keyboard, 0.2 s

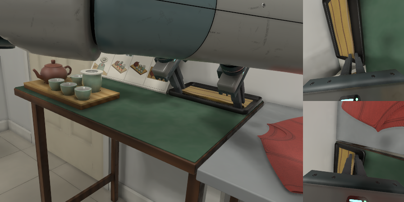R 294 247 754, 39 77 51, -46 64 -61, 13. L 119 247 884, 39 77 52, -46 64 -61, 13. Base. Camera 271, 2 32 95, 100 -6 0

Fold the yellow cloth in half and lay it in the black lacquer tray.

R> a5 r9 s6 L> a4 r9 s7
